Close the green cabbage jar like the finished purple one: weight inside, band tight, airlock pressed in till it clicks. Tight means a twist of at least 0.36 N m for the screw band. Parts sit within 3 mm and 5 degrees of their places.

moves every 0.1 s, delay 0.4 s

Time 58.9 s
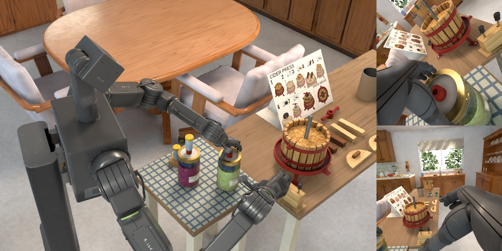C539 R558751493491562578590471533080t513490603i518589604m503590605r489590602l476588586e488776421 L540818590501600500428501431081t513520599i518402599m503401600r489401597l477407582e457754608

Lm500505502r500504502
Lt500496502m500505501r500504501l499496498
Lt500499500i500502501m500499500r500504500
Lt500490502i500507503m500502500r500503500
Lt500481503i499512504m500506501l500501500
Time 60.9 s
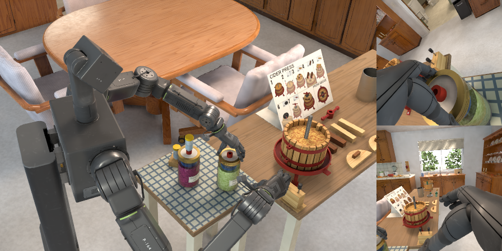C539 R558751492491562578590471533080t513490603i518589604m503590605r489590602l476588586e488776421 L540818590500600501408500540081t513511603i518408603m503411605r489415602l477420590e452747615

L498498498499510500500t498501499i499499499m500498499r500497500l500497499
L497496499500494500500t498500500i500499499m500497499r500496500l500497498
L497496500500479500500t499503497i500494496m500491495r500488495l500491495
L498497501501463500500t497504496i500496497m501493496l499487491e480488528
L498498501500453500500t500503497
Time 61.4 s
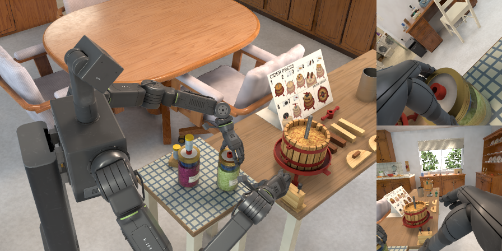C539 R559752493491562578590471533080t513490603i518589604m503590605r489590602l476588586e488776421 L540819590500600500449500586081t513517600i518405602m503410605r489413602l477417589e460753605

L498499499499451499500i500501500l499493495
L497499498498453499500t502499501
L498499498498455499500
L498499498499454499500
L499499499500450499500
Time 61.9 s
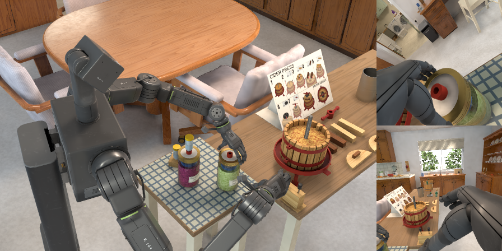C539 R558751493491562578590471533080t513490603i518589604m503590605r489590602l476588586e488776421 L540818591499600502416498555081t511520597i518401598m503402600r489401598l477406581e453747615

L500498500500445499500
L501498501500442499500
L500498501501446499500
L500499501501464499500
hold
